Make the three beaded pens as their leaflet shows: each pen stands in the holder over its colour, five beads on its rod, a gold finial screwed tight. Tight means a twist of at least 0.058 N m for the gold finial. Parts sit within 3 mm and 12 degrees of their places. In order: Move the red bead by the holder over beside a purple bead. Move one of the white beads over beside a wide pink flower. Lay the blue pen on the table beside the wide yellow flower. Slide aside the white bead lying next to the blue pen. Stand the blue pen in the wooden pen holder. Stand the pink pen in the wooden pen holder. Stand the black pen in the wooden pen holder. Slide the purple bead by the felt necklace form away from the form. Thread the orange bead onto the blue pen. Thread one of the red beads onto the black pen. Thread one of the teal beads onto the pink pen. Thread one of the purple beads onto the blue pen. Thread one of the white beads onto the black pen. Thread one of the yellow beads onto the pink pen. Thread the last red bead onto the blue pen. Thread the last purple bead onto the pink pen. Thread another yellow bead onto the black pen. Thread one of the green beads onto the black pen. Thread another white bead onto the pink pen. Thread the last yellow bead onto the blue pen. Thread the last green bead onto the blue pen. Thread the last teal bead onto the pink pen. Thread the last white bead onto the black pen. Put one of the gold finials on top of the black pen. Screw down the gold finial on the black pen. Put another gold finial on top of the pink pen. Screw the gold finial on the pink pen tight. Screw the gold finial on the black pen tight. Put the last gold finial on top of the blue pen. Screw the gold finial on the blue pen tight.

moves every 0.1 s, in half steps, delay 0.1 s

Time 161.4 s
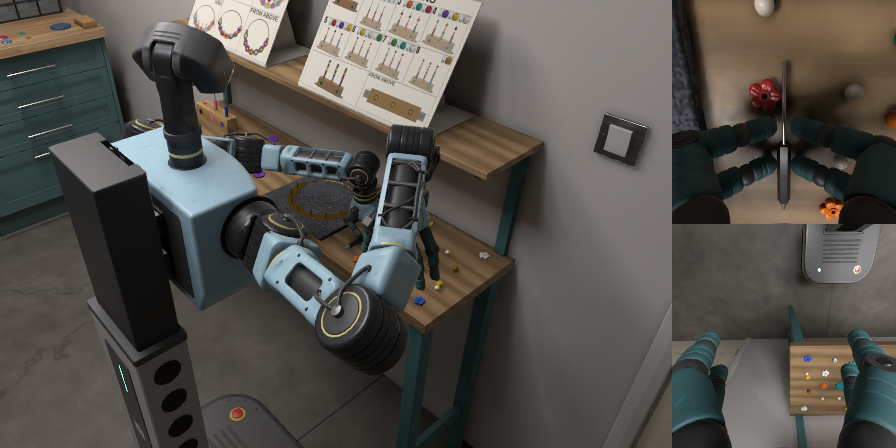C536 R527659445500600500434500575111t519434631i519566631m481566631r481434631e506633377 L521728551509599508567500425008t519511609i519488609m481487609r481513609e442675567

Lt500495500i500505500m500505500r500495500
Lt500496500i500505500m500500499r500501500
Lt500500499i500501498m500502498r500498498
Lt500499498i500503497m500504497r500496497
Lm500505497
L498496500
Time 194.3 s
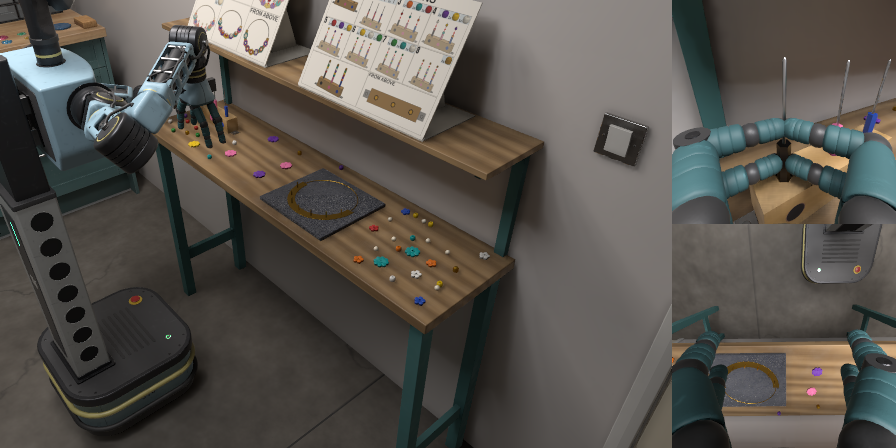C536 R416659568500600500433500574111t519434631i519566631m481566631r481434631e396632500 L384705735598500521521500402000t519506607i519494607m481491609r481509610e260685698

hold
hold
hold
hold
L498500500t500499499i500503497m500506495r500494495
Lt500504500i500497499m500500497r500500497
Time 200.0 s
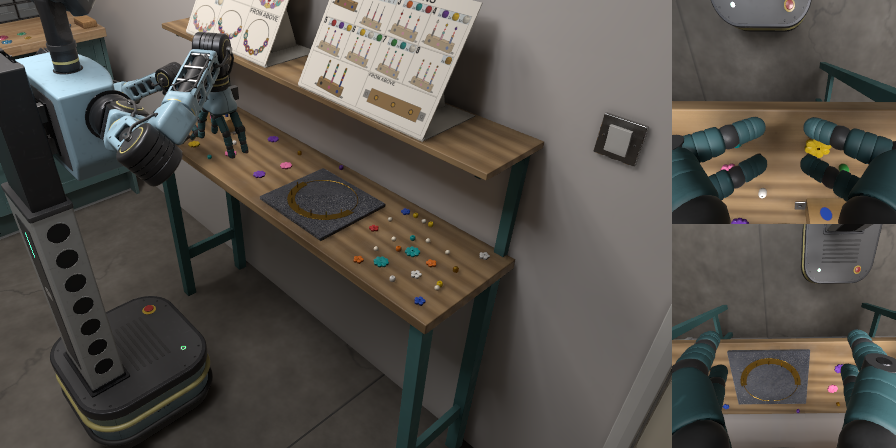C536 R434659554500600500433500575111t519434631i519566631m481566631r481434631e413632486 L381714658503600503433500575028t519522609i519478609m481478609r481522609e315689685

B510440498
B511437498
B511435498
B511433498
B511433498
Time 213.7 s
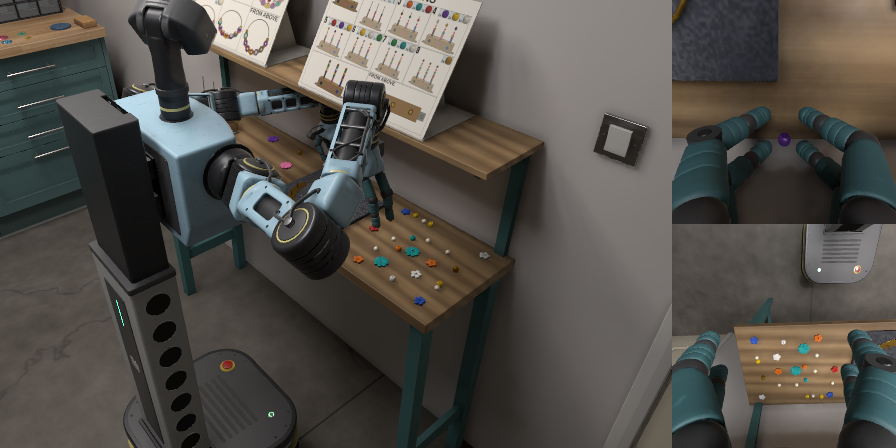C536 R511660489500600500435500576111t519434631i519566631m481566631r481434631e489632421 L497721645506600506433500574023t519520630i519481630m481481630r481520630e419669623

L500514502t500502501i500496501m500497501r500503501
L498514500i500496501
Lm500496501
hold
hold
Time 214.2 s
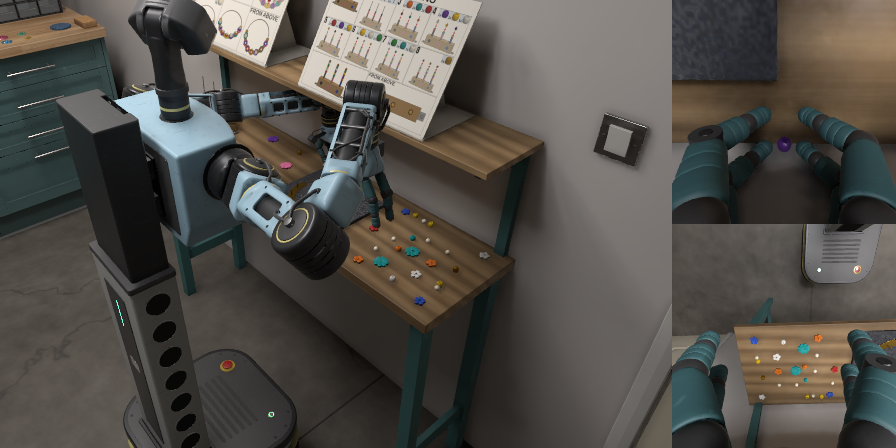C536 R511659489500600500435500576111t519434631i519566631m481566631r481434631e489632421 L498723646506600506433500574024t518520631i519481631m481480631r481521631e421669622

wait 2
Lt500496500i500504500m500504500r500496500
hold
Lt500495500m500504500r500496500
Lt500495500i500504500m500504500r500496500
Li500504500m500504500r500496500
Lt500498500i500502500m500502500r500498500
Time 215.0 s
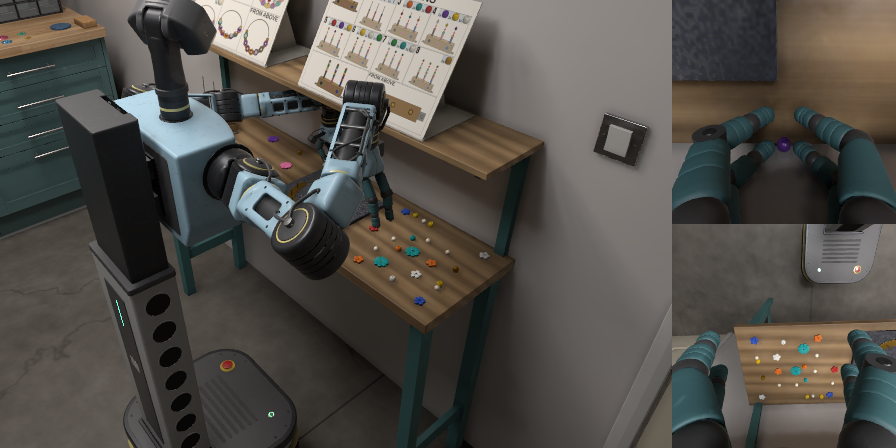C536 R511659489500600500435500576111t519434631i519566631m481566631r481434631e489632421 L498723646506600506433500574015t518516631i519485631m481485631r481516631e421669622

Lt500495498i500507498m500507498r500493498
Lt500494498i500508497m500508497r500492497
hold
hold
L498500500498500498500t500499500i500501500m500505498r500495498
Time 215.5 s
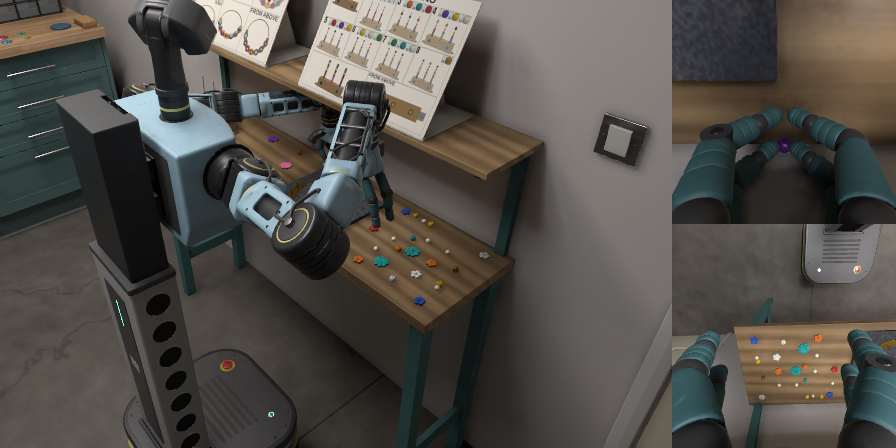C536 R511659489499600500435500576111t519434631i519566631m481566631r481434631e489632421 L498723646506600506433500574000t518509629i519493628m481488630r481513630e420669622

L498498500500500500500t500501501i500498501m500504499r500496499
hold
Lt500501500
hold
hold
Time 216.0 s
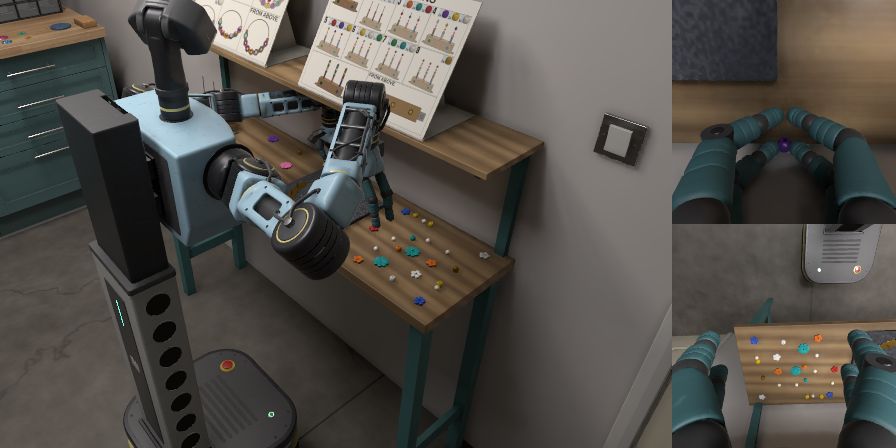C536 R511659489500600500435500576111t519434631i519566631m481566631r481434631e489632421 L498723646506600506433500574002t518510630i519492629m481488630r481513630e421669622

L494500497498500500500t500503501i500496502m500499501r500499501
L490502495496500502500
L487502493494500503500i500496502
L487502491493500505500
L487502491493500505500
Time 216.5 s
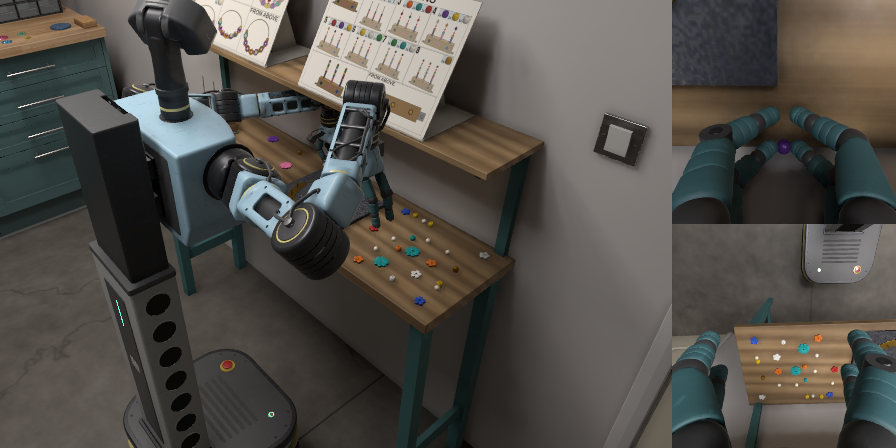C536 R511659489500600500435500576111t519434631i519566631m481566631r481434631e489632421 L497723645505600504433500574008t518512630i519489631m481486631r481514632e420670622

L487502491495500506500t500500501m500501500
L487502491495500506500i500498501r500498499
L487502491495500506500r500498499
Lt500501501r500499500
hold
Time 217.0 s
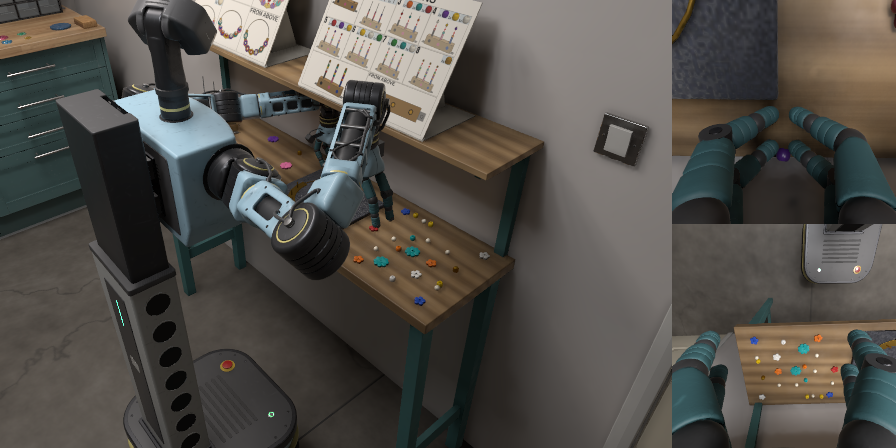C536 R511659489500600500435500576111t519434631i519566631m481566631r481434631e489632421 L495724643501600500433500574009t518512631i519488631m481487631r481512631e420670622

Li500498500r500501500
hold
Lt501502500i500499500
Li500501500
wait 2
L496500500t500511500i500491500m500489500r500509500
L496498500t500513500i500489499m500487499
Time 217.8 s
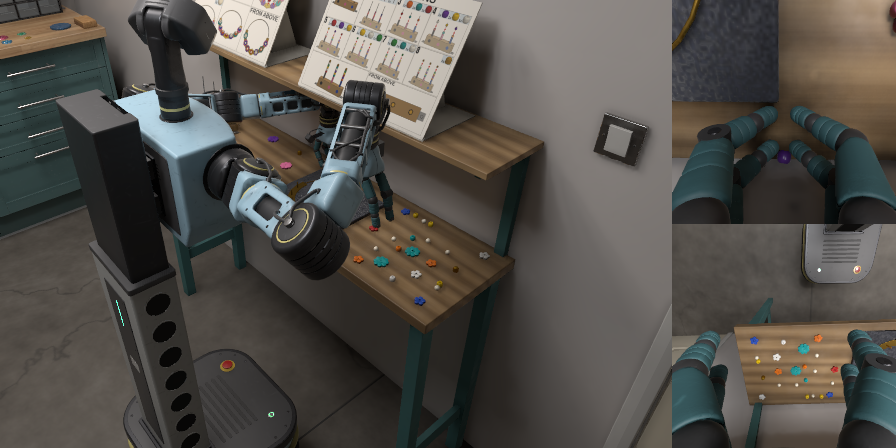C536 R511659489500600500435500576111t519434631i519566631m481566631r481434631e489632421 L495724642501600500433501574011t519513631i519487631m481487631r481513631e420670622

Lt500513500i500488499m500487499
L498496502i500495500m500495500
L502496504502500496500t500499500i500500501m500501500
L505496507507500493500t500496500
L507498507509500489500t500495500i500502500
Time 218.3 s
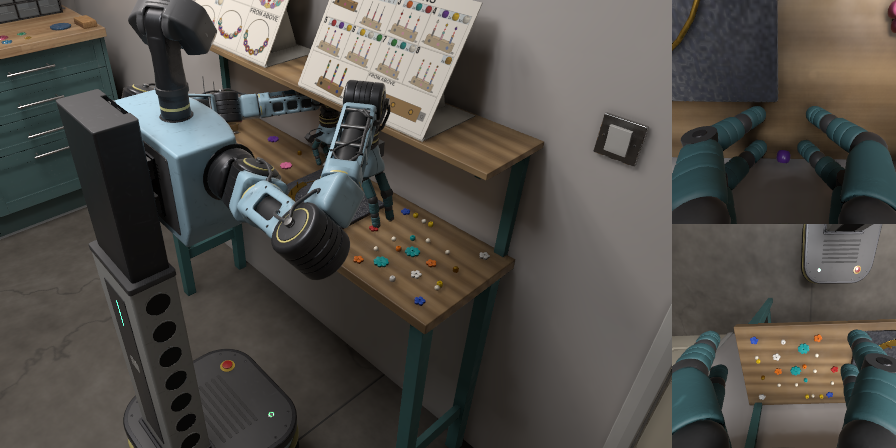C536 R511659489499600500435500576111t519434631i519566631m481566631r481434631e489632421 L495723643501600500433501574035t519527631i519476631m481476631r481522631e420670622

L507498509509500489500
L507496511511500487500
L507496511511500487500
L507498509511500487500
L507498509509500489500
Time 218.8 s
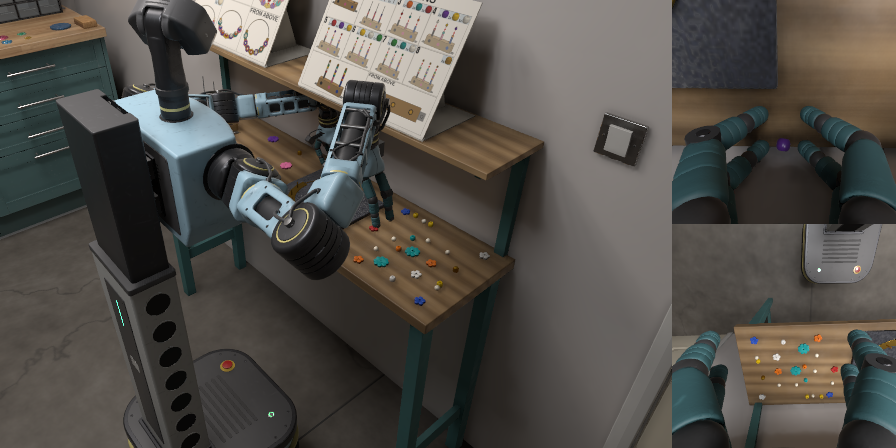C536 R511659489499600500435500576111t519434631i519566631m481566631r481434631e489632421 L497723645509599507433500574028t519522631i519478631m481478631r481522631e417671624

L505498507507500491500
hold
Lt499500500
hold
hold
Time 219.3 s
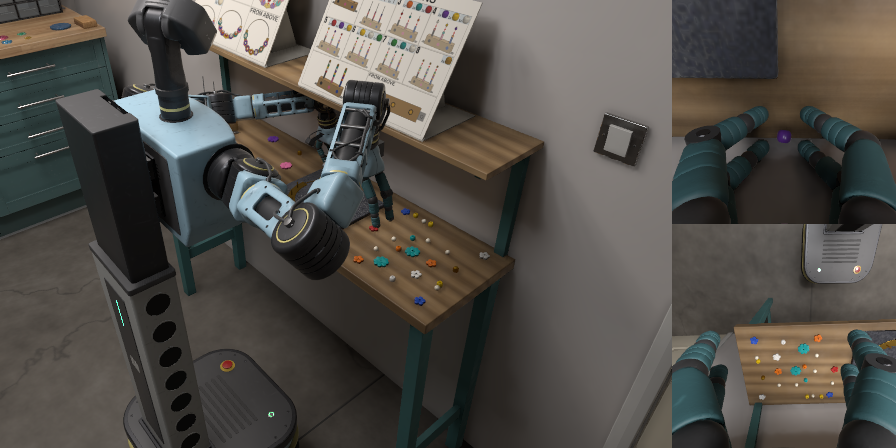C536 R511659489500600500435500576111t519434631i519566631m481566631r481434631e489632421 L498723646514598512433501574028t518522631i519478631m481478631r481522631e415672624

Lt500488500i500512500m500511500r500488500
hold
Lt500494500i500505500m500506500r500494500
Lt500493497i500511496m500511496r500489496
Lt500487494i500520490m500520491r500479490
Lt500483492i500525486m500525487r500475486
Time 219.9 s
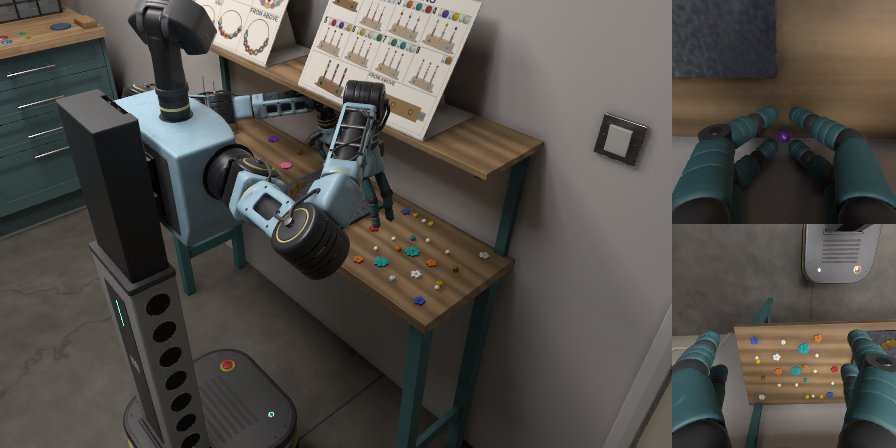C536 R511659489500600500435500576111t519434631i519566631m481566631r481434631e489632421 L498723646514598512433501574003t518510630i519491630m481490629r481509630e415672624

Lt500488494i500518490m500518490r500482490
Lt500503502i500497502m500498502r500502502
L496500500500500502500t500498500i500505499m500505499r500494498
L494500497498500504500t500493497i500512494m500513494r500487493
L492500495495500506500t500502502i500496503m500497502r500504502
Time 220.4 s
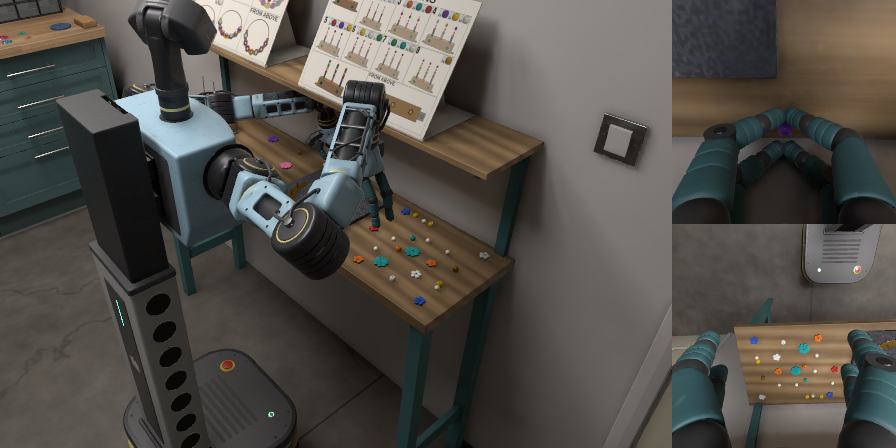C536 R511659489500600500435500576111t519434631i519566631m481566631r481434631e489632421 L498723646514598512433501574000t518508630i519494629m481493629r481506629e415672624

L492500495493500505500t500503502i500495503
L493500493493500505500i500495502
L490500495493500507500
L490502495495500508500
L490502495495500508500t501502500
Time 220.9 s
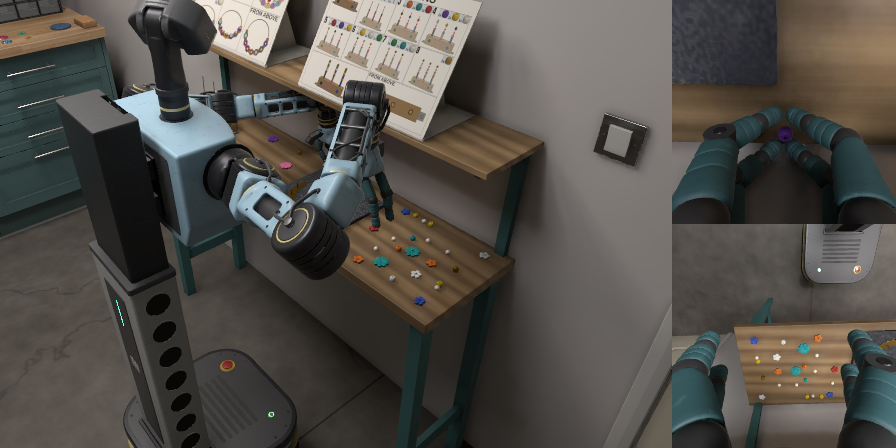C536 R511659489500600500435500576111t519434631i519566631m481566631r481434631e489632421 L497723645510599508433501574003t518509631i519490631m481490631r481509631e417671624

L492502495493500505500
L490500495493500505500
L493500493493500505500
L492500495493500507500
L492500495493500507500
